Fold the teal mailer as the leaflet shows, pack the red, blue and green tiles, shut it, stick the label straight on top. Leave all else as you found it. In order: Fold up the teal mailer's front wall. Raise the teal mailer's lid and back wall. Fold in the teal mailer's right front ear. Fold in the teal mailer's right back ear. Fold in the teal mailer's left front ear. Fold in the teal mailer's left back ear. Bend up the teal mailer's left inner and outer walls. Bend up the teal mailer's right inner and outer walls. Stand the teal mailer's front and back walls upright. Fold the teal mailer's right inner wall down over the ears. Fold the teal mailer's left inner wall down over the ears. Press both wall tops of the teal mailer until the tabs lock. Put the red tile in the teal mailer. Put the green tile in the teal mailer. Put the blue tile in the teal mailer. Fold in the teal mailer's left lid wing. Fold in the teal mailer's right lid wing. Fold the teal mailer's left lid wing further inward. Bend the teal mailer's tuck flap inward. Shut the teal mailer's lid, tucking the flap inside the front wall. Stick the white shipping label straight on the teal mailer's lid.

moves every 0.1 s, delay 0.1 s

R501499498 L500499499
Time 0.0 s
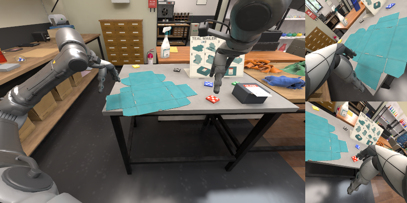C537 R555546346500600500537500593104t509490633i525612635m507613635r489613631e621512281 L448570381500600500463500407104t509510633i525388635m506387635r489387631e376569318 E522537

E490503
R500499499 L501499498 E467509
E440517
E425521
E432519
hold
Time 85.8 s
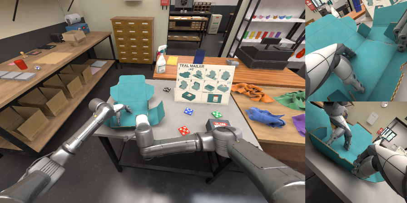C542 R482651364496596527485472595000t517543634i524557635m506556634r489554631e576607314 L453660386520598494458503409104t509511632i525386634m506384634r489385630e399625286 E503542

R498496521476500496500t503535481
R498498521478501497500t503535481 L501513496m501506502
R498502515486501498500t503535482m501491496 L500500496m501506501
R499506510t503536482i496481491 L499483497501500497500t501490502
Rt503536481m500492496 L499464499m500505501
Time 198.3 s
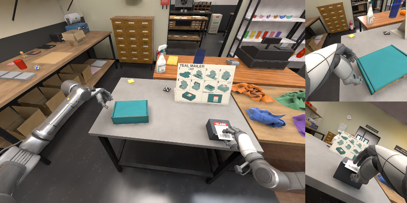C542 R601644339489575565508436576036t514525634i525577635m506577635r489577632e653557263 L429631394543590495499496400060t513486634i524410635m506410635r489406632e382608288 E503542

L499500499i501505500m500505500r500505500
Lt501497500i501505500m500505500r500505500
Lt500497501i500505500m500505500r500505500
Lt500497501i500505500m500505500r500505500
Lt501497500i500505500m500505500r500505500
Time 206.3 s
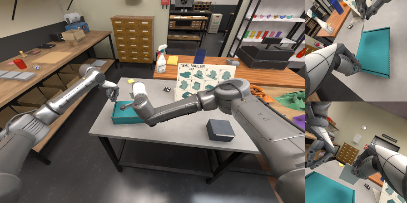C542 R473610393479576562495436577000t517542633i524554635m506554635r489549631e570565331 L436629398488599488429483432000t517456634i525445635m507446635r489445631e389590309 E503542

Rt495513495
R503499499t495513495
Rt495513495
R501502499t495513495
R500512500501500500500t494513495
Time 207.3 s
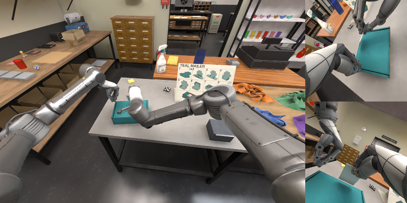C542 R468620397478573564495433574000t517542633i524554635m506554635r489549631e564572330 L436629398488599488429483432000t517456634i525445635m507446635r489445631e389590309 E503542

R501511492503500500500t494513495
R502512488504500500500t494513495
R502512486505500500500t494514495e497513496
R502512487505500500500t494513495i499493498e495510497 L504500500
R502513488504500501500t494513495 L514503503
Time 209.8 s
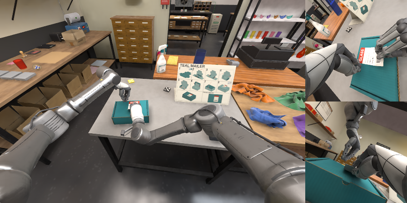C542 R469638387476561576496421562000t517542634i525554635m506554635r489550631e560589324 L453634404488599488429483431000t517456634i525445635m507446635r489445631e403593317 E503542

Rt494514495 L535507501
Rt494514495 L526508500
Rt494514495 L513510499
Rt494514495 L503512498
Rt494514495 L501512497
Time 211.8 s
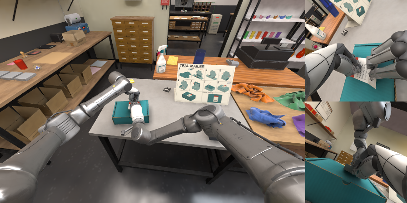C542 R469639388476561576496421562000t517541634i525554635m506554635r489550631e559589325 L468642404488599489429483431000t517457635i525450634m507448634r489445631e410598319 E503542

Rt500500499i500502500m500502500r500502500 L498518494t502484494
Rt500500499i500502500m500502500r500503500 Lt502482493i499506498m500502499
Rt499496499i500506500m500506500r500506500 Lt502482493
Rt499493499i500511500m500510500r500508500 Lt502482493
Rt499492500m500509500r500513501 Lt502481493
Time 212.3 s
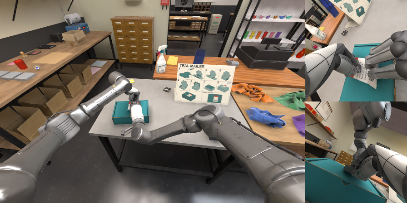C542 R469638388476561576496421562003t516537634i525556635m506556635r489553631e559589325 L468642404488599489429483431000t517457634i524450634m506449634r489445631e410598319 E503542

Rt499494500 Lt502481493
Rr500507500 Lt502481493
Lt502481493
R501499501 Lt502481493
R501497502 Lt502481493
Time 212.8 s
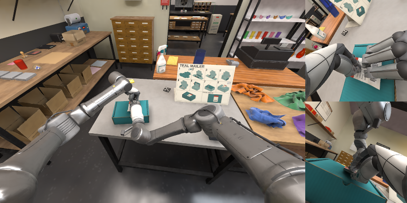C542 R469638388476561576496421562022t515529634i525567635m506566635r489567631e559589325 L468642404488599489429484431000t517458634i524450634m506449634r489445631e410598319 E503542

R500496503t500501501 Lt502481493
R500496503 Lt502481493
R500497503495500499500t500502501 Lt502481493
R500499502488500499500 Lt502481493
R500499498488500499500 Lt502481493
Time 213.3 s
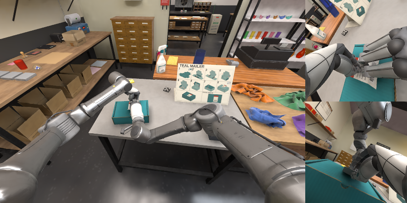C542 R468637389476563574496423564020t515530634i525567635m506566635r489567631e560588326 L468642404488599489429484431000t517458634i524450634m506449634r489445631e410598319 E503542

R500499493493500500500 Lt502481493
R501498488e503497501 Lt502481493
R501496483t500502499 Lt502481493
R501494478 Lt502481493i498504498
R500493473t500502498 Lt502481493
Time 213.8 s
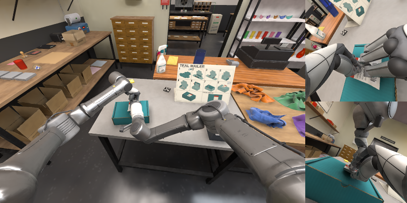C542 R469638386477571567495431572020t515530635i525567635m506566635r489567631e562586326 L468642402488598488429483432000t517458635i524451633m506449634r489445631e410598318 E503542

R500492475 Lt502480493
Lt502479493
Lt502479493
Lt502479493
R501498497t500501500 Lt502479493
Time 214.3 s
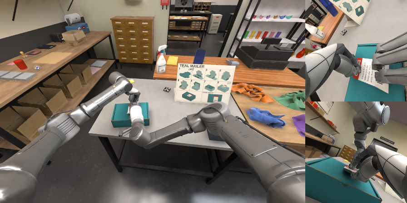C542 R469637380477570567495430571020t515531634i525567635m506566635r489567631e564587326 L468642402487598487429482432000t517460635i523452633m506450633r489445631e410598319 E503542

R500499500497500499500e501494503 L497518499t502480493
R500496497492500499500t500502501e503489505 L497520499t502480493
R500494493490500499500 Lt502479493
R501493490491500500500t500502500 L497520498t502479493
R501495492494500499500 Lt502479493
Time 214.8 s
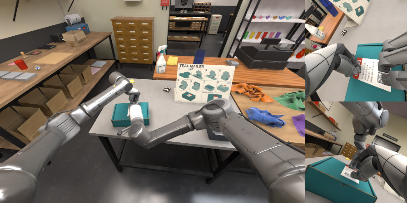C542 R469634377477576561495437577017t516533634i525567635m506566635r489567631e565584328 L468642404487598488429482431000t517459635i523451633m506450633r489445631e411598320 E503542

Lt502480493
R499500500499500500500 Lt502480493
Lt502480493
Lt502480493
Lt502480493
R500501502 Lt502480493
R499502503 Lt502480493
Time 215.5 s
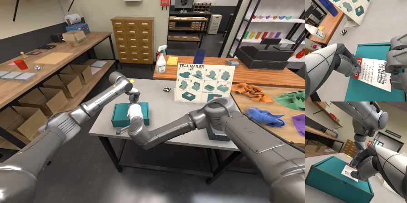C542 R470632374478579557494441581016t516535634i525567635m506566635r489567631e566583329 L468642404487598488429482432000t517459635i523451633m506450633r489445631e411598320 E503542

R499503504 Lt502480493
R499502503 Lt502480493
R499501502 Lt502480493
Lt502480493
Lt502480493
R504501501499499499500t499497500i500503500m500504500r500503500 L497519498t503474489i499506497m500502499
R517500501498496498500t499493500i500507500m500507500r500507500e520489502 L498515496t505463481i497513493m500505496
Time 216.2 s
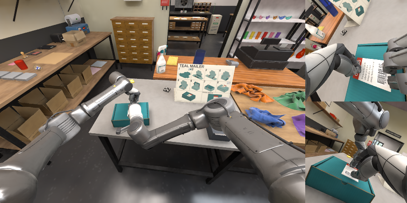C542 R469633375478579557494441581016t516535634i525567635m506566635r489567631e566583329 L468642404487598488429482432000t517459635i523451633m506450633r489445631e411598320 E503542

R529499500497494496500t498491500i500510500m500510500r500510500e534483502 L499511494500499500500t506459479i497514492m499506496
R536497499497492496500t498489500i500511500m500511500r500511500e540479501 L500508492t505460479
R537496497497492495500t498489500i500511500m500511500r500511500e541477499 L501505488t505461479i496515492
R537496496497492495500t498489500i499511501m500511501r500511500e541478496 L501505483t505461479
R536496496497492495500t498489500i499511501m500511501r500511500e540477494 L501506478t505462479
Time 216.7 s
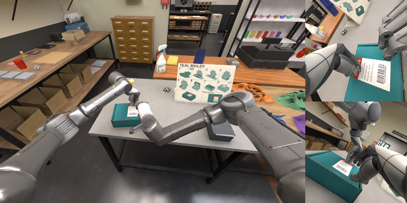C542 R483632373477583551482445582042t514522634i525580635m506580635r489580631e582575327 L468641400487598488430482431000t517456634i523449634m505452631r489445631e409598317 E503542

R537497496496492495500t498490500i500510500m500510500r500510500e539477492 L501506477t505463480
R537497497496492495500m500507500e537478490 L501507478t505464480
R536498498496492496500e537477488 L501507479t505464480
R536498498497492496500e534477487 L500507478t505465480m501503498
R535498497497492495500e531479486 L500507478t507467481i495517491
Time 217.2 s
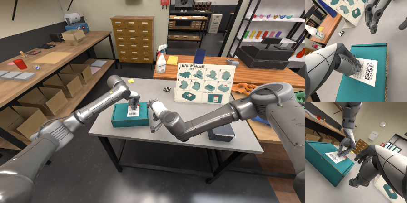C542 R502631371478588542466453581068t512509634i525593635m506593636r489594631e602563323 L469641391488599489430483431000t518454634i525448635m505453631r489445631e404602312 E503542

R530498497497493496500e526481487 L500507478t505474487i497513494m501501500
R517498499498496498500e515489492 L501507478t504483491i498508496m500499501
L500505479t502492496i498502499m500496502
L499502481t500502499i498496501m500495503
R499500499 L499497485t500502500i499496502m500495503
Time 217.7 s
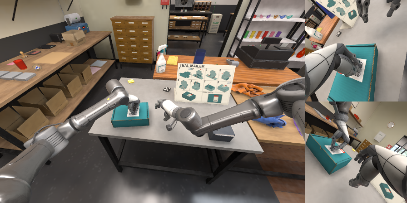C542 R514630370479590537456457579069t512509634i525593635m506594636r489594631e613555318 L469642382488599489430483431000t518454633i527448634m506451632r489445631e400606307 E503542

L500488491i500497501m500495503
L497480495i500499500
L485478495t500498499i500501499m500499500
L472479492t503484493i498509496m500505497
L459479489t506471485i495517492m500509495
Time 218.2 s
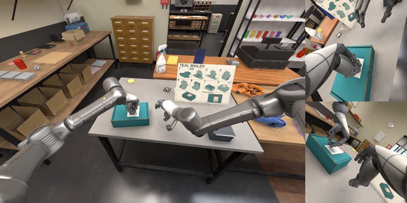C542 R514630370479591537456458579069t512509634i525593635m506594636r489594631e613555318 L467635377487598488430482431000t518456633i526444635m506446635r489445631e396604306 E503542

L451477488
L449476487t503484492i498512495m500504498
L451477487t502493496i504509497m500501500
L456479489t500501499i504504499m500498501
L464483491t499507501i500500501m500497501
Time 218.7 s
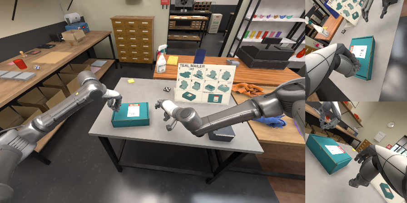C542 R514630370479591537456458579069t512509634i525593635m506594636r489594631e613555318 L444624371487598488430483431000t519450630i527444636m506449634r489445631e379595296 E503542

L480490494
Lm500498501
Lt500500501i499502499
L501500500500500500500t503484495i497510495m500505498
Lt506471486i495517491m499509495
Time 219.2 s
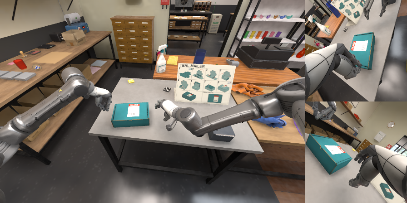C542 R514630370479591537456458579069t512509634i525593635m506594636r489594631e613555318 L434619369487598488430482431000t518457631i527444636m506446635r489445631e372591292 E503542

L500499498
Lt504481491i498511494m500504498
Lt502492496i503509496m501499500
R501499498 Lt500502500i504504499m501496502
R502498497 Lt499507501i501500500m501496502
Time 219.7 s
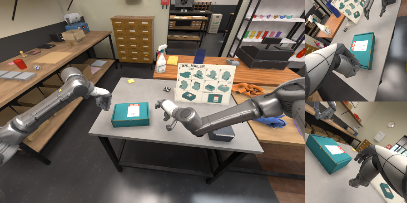C542 R514630370479591537456458579069t512509634i525593635m506594636r489594631e613555318 L434620369488598488430483431000t519450630i524443636m505451632r489445631e372591291 E503542

L501499499m500497502
Lm500497502
hold
Lt498514502i500499501m500498501
L499498499t498510503i500491501m500490501r500492501
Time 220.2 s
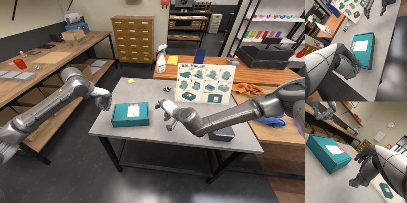C542 R514630369479591537456458579069t512509634i525593635m506594636r489594631e613555318 L434620369488598488430483431000t518456631i526443636m506447635r489445631e372591291 E503542

L492495497t498510502i500487501m500487500r500488501
L485491494t499507501i500487499m500487500r500488500
L481489493t499508500i499489499m500488500r500488500
L481489493t499509500i499490499m500488500r500490500
L481489493t498509501i499490500m500488501r500488500
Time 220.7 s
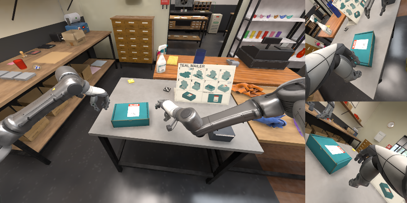C542 R514630369479591537456458579069t512509634i525593635m506594636r489594631e613555318 L429617368487598488430483431025t515471633i526429636m506432635r489431631e369589288 E503542

L483490494t498510501i499490500m500488500r500488500
L490493496t498510500i500490500m500489500r500488500
Lt498510500i500489500m500489500r500489500
Lt498510500i500490500m500490500r500490500
Lt499506500
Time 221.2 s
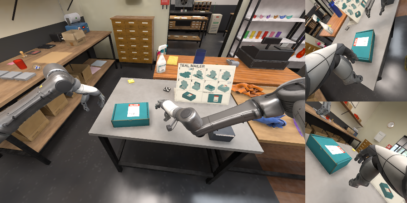C542 R514630370479591537456458579069t512509634i525593635m506594636r489594631e614555318 L422613366488598488430483431057t513486634i525413636m506413635r489413632e365585285 E503542

hold
hold
hold
hold
hold
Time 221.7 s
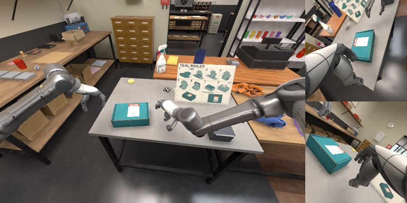C542 R514630369479591537456458579069t512509634i525593635m506594636r489594631e613555318 L422613366488598488430483431069t512491634i525406636m506407635r489406631e365585285 E503542

hold
hold
hold
hold
hold
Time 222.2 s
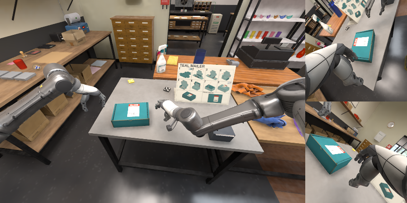C542 R514630369479591537456458579069t512509634i525593635m506594636r489594631e613555318 L422613366488598488430483431069t512491634i525406636m506407635r489406631e365585285 E503542

hold
hold
hold
hold
hold
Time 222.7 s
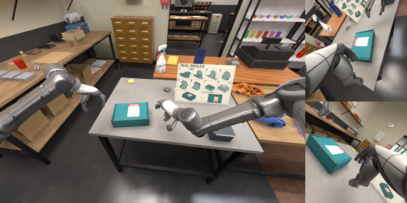C542 R514630369479591537456458579069t512509634i525593635m506594636r489594631e613555318 L422613366488598488430483431069t512491634i525406636m506407635r489406631e365585285 E503542

done
